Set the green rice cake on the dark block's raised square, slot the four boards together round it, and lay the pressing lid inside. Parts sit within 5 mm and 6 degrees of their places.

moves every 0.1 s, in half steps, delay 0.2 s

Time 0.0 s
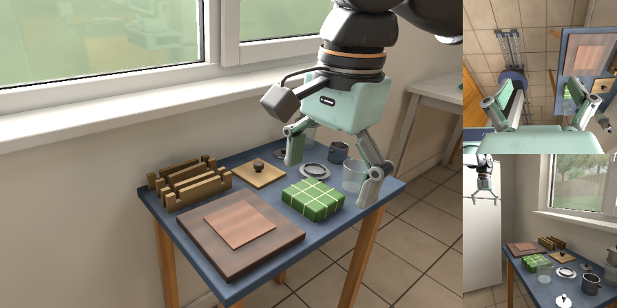C529 R531555330500600500440500580096e556504330

hold
B495500500
B482500500
B466500500
B457500500
B458500500
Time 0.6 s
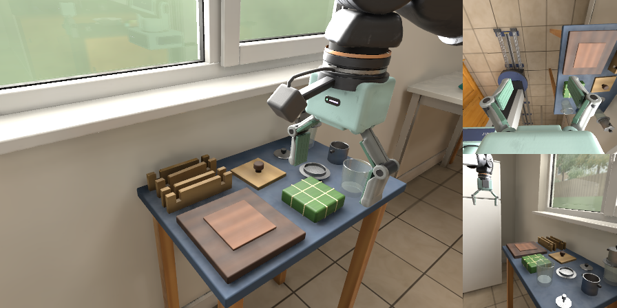C529 R535556333500600500440500580096e558504332

B469501500
B486501500
hold
hold
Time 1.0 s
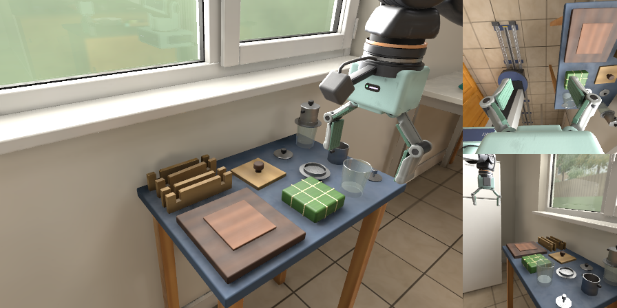C529 R548555343500600500440500580096e572504342

hold
hold
hold
R500504517500510500500
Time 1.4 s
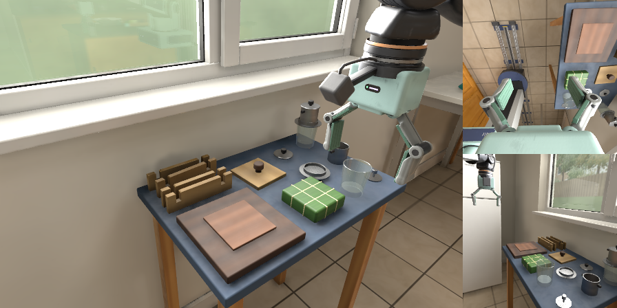C529 R547555342500600500440500580096e572504342

R501512541500522500500
R499530576500540500500
R498548605500556500474
R498562624500566500500
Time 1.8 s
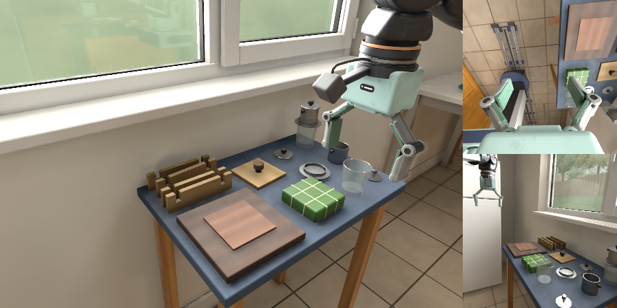C529 R547557346500600500447500585096e572505344

R499572634500572500500
R499578637500574500500
R499580637500574500500
R499582637500572500500
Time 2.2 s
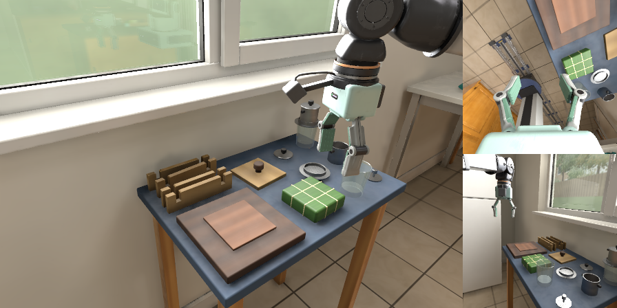C529 R547568368500600500483500599069e571513362

R499584634503572500500
R499586634503572500500
R499588632503570500500
R499590629500570500500
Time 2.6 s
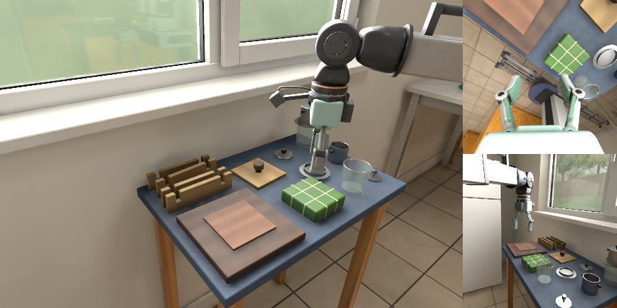C529 R546582391500600500527500596070e570525382

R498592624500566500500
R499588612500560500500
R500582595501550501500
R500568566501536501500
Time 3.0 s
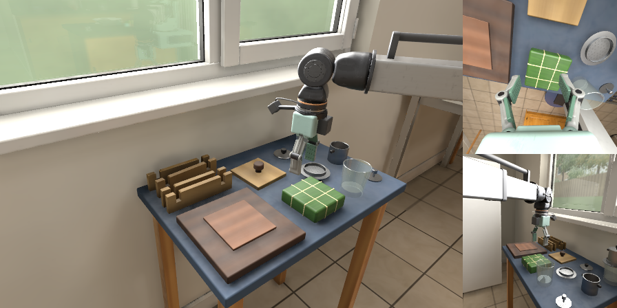C529 R546598414500600499564500577070e569539402

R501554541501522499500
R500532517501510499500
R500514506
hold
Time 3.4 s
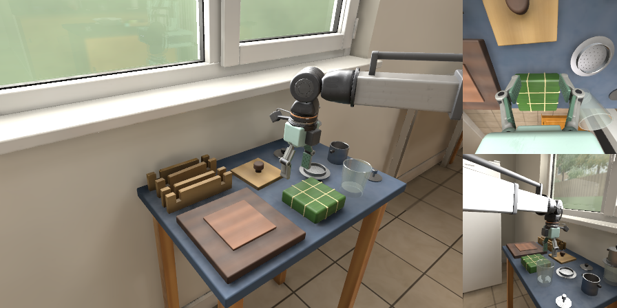C529 R546610425500600500579500562070e568550414

hold
R495484477
R489470457500498500500
R487466446500496500500
R487480452
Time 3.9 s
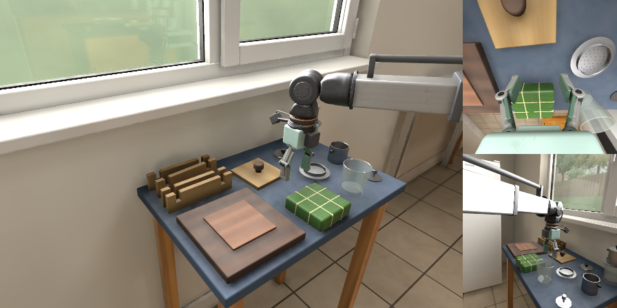C529 R546610425500600500579500561070e568551414

R492510469
R499536482
R510538482
R520526475
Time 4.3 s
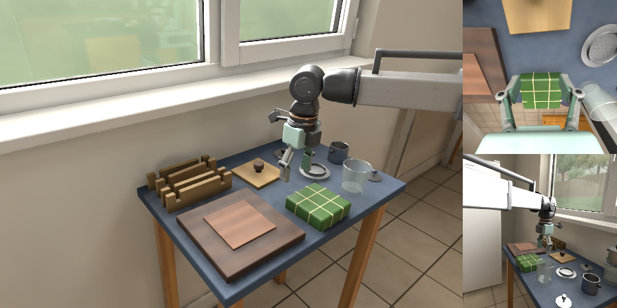C529 R544606416500600500578499563070e566548407

R532510458500502503500
R541504450
R542502448500504500500
R538500455
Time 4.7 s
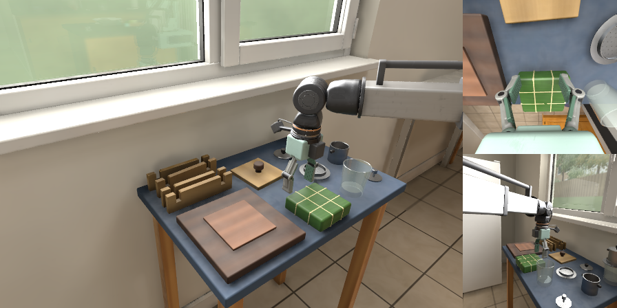C529 R546612412500600500578500562070e569552403

R522500471
hold
R503500497
hold
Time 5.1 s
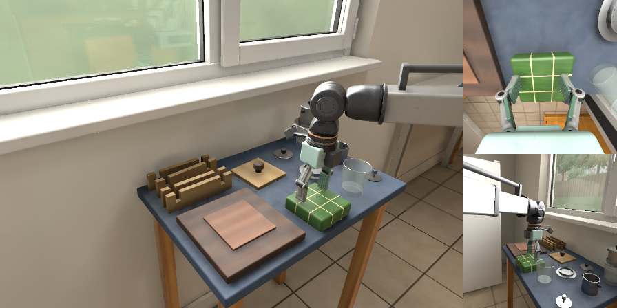C529 R553612404500600500579500561070e576552395

hold
R497474503
R499450504501498501500
R510432499508490506500
R530430488517480512500
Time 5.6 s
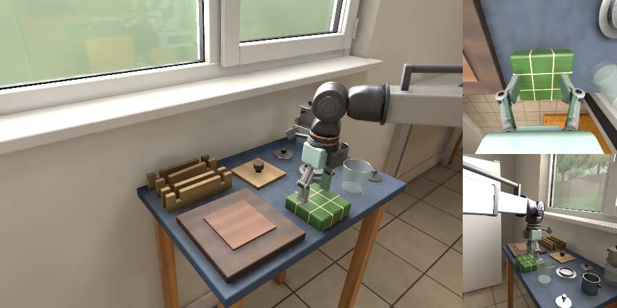C529 R553611404500600500579500561070e576552395

R556440469534462520500
R574452453549446525494
R582468444563436525500
R577480442572434523500
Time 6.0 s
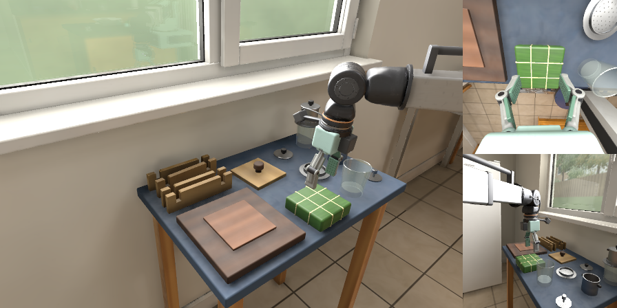C529 R557599402493599509572499569070e584542389

R568490443576436518500
R558498444579438513500
R548504446583442506500
R539510448588448502500
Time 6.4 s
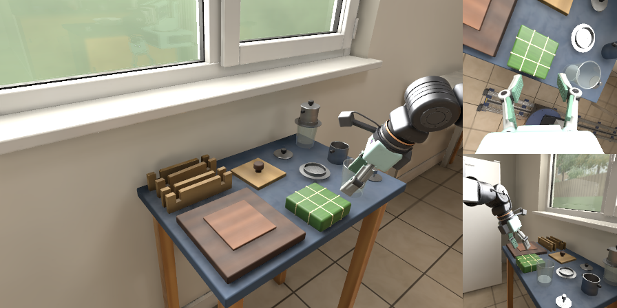C529 R571595393470587540543475587064e612544365

R529516450592454497500
R521522452595460495500
R508530453596468490500
R498538455596474490500
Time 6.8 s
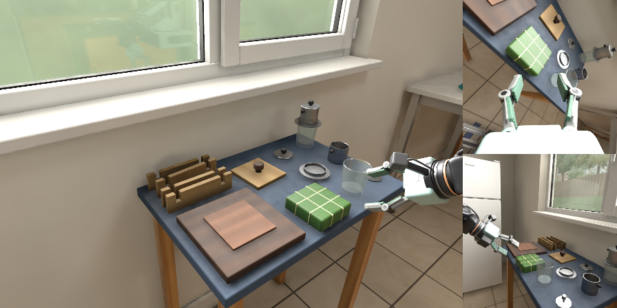C529 R579597384451558565517433572064e631558346

R488550459589482489500
R484560466578488492500
R483560477555494494500
R488552487533498496500
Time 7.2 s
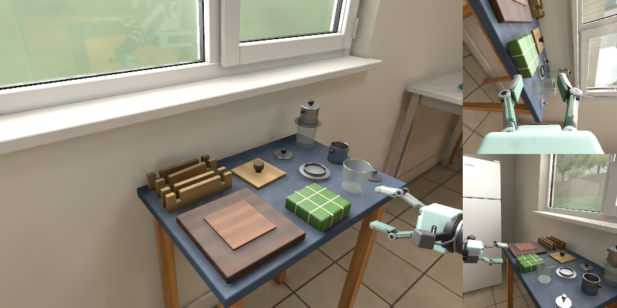C529 R579603376441519578503403526064e635582334

R493532496
hold
hold
hold
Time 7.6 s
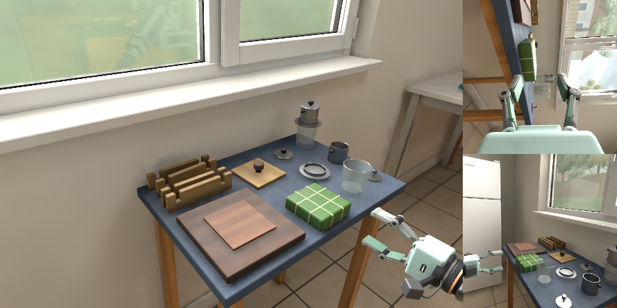C529 R577613373439500579501400500064e632599330

R497474508490500501500
R490450518477500502500
R478432538453504506500
R466432555429508510506
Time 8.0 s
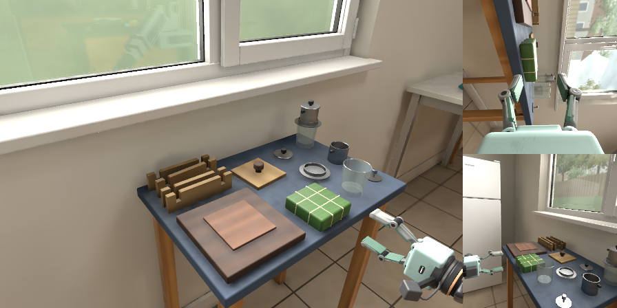C529 R577612373439501579501400501064e632598331

R459440567412516513500
R455450571405522514500
R452462574404530512500
R451472573404536510500
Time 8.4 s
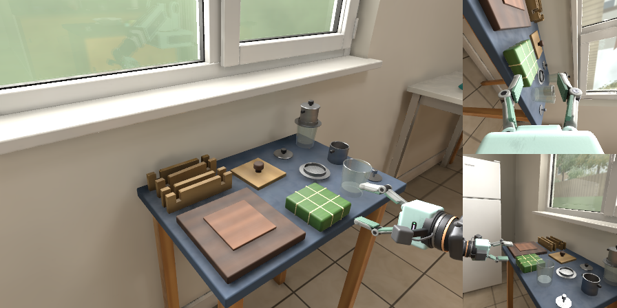C529 R572601382442527577506407537067e628576339

R451480573407544507500
R452486571408550503500
R452492571412556496500
R452498571415560490500
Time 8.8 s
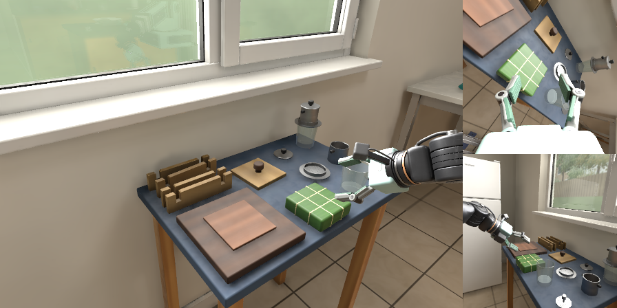C529 R564595395455565561523442578070e614555357

R452506571421566484500
R453516570425568480500
R458530566435566476500
R462540559447558474500
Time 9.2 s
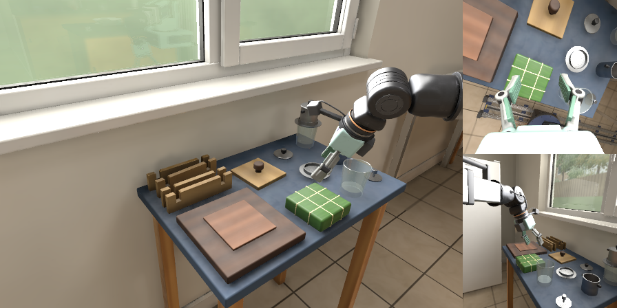C529 R555595408476591533552484584070e593542381

R474548542462542478500
R485548525478526485500
R496534510490512493500
R499518504
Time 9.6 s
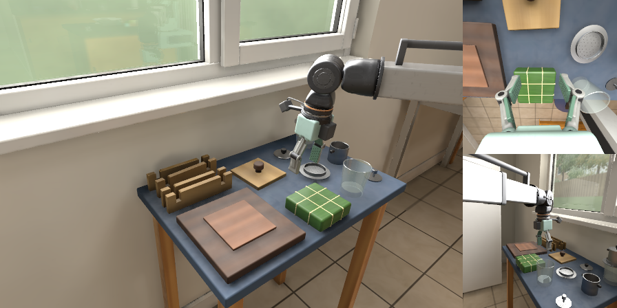C529 R548601418497600505578500563070e573543406

hold
hold
hold
R497522497
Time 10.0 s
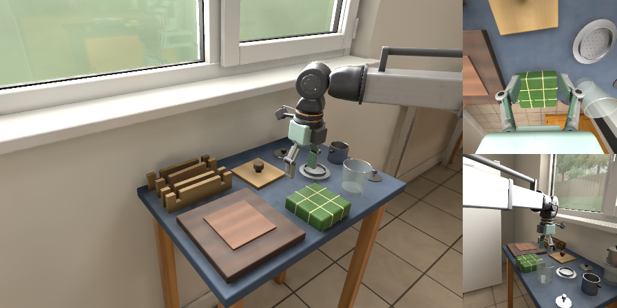C529 R547605419500600500581500559070e570547409

R496542496500502500500
R497552491
R502546487
R512528475
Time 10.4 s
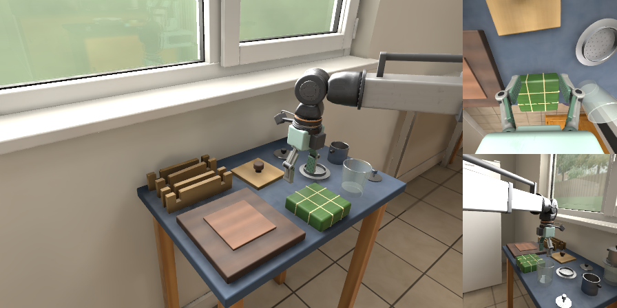C529 R547610419500600500581500558070e570550409

R522514465499502501500
R532504455
R535502450500504500500
R533504451500502500500
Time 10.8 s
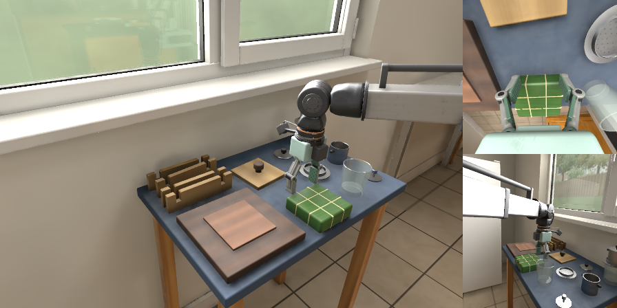C529 R549614415500600500582500558070e571555406

R528504459
R519502473
hold
hold
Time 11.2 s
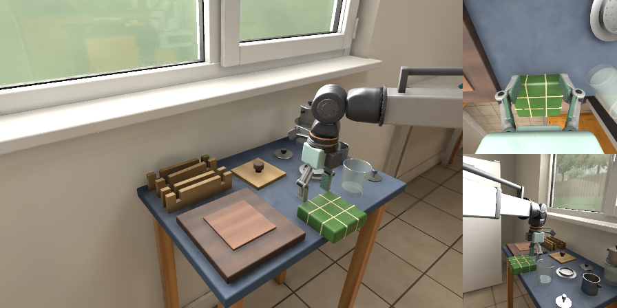C529 R555614407500600500582500557070e577554398

hold
R499478501
R500452503501498501500
R511432497508490506500
R530430485518480510500
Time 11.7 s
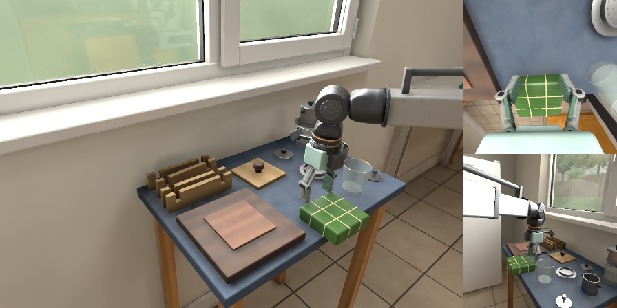C529 R555614406500600500582500557070e578554397

R553440466534462518500
R572452450549446522494
R579466443563436522500
R575478442572434520500
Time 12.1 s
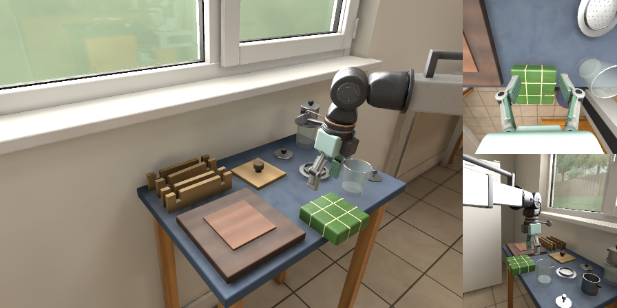C529 R559602404494599509576498565070e586544390

R563490442578436514500
R555498442582438507500
R545506443585444502500
R536510446588448496500
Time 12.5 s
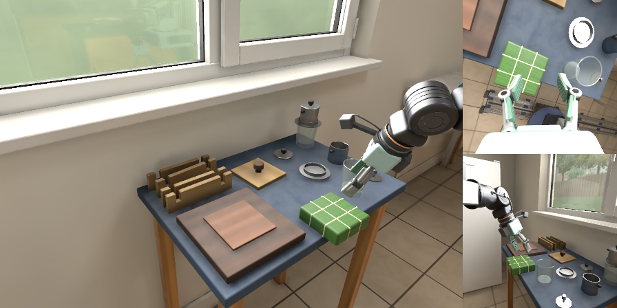C529 R573598394472587541548475584064e612546366

R525516448591454493500
R517522448592460489500
R505530451595468486500
R495538452596474485500
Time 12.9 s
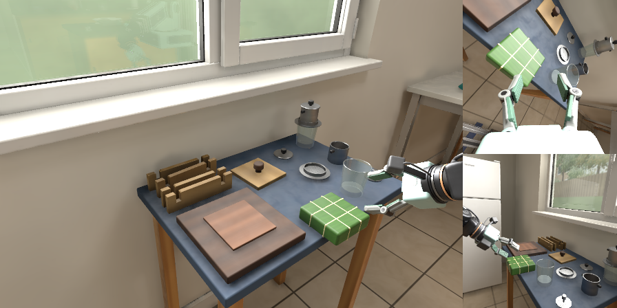C529 R580599385455558568521433571064e630561345

R485550459589482483500
R481560466578488486500
R482560478554494490500
R488552487531498495500
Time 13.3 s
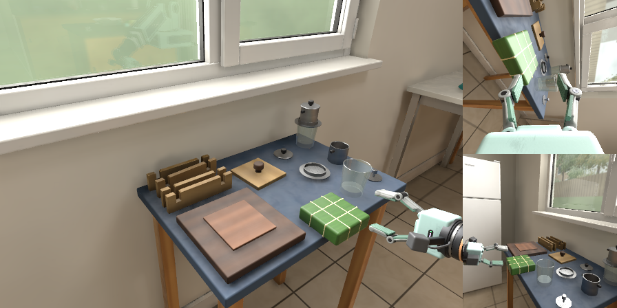C529 R580606377445519581505403525064e633584332

R494532494
R499516499504500499500
hold
hold
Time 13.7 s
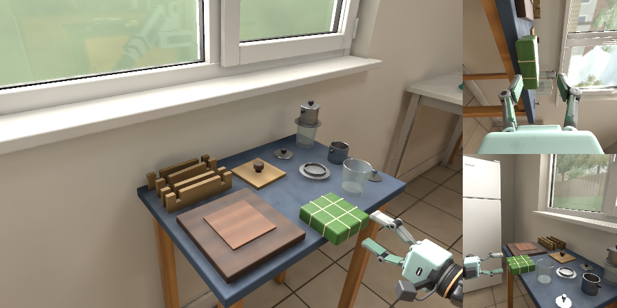C529 R578615373443500582501400501064e630601329

hold
R484518512
R471532525500498500500
R460534542
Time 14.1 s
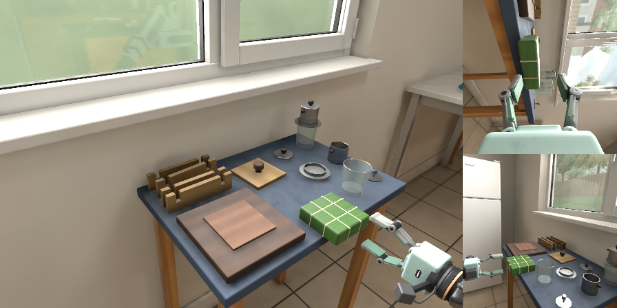C529 R578616374443500582500400500064e630602329

R459522550
R468508545
R477502534
R487500518
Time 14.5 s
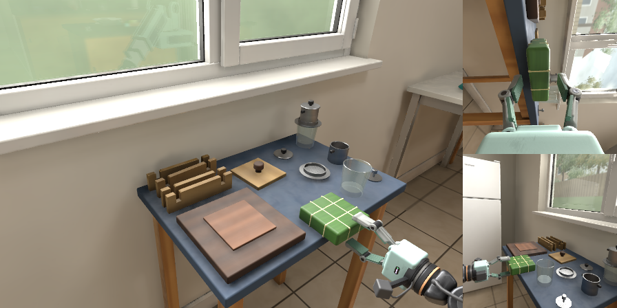C529 R571621381443500582500400500064e625606334

hold
hold
hold
R500500500500500500470
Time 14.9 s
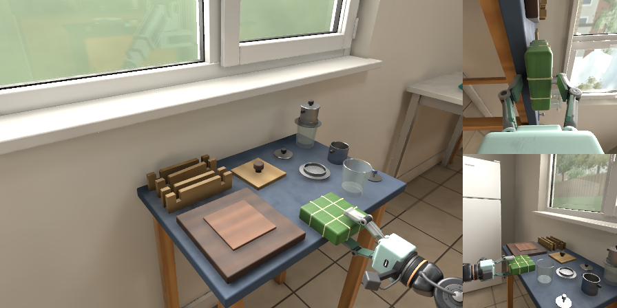C529 R569621384443500582500400500064e622607338

hold
hold
hold
hold
R500500500500500500497
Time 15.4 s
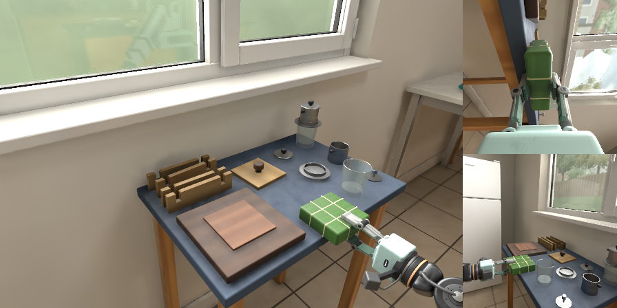C529 R569621384443500582500400500036e622607338

hold
hold
R500480500
R500460500
R494446500
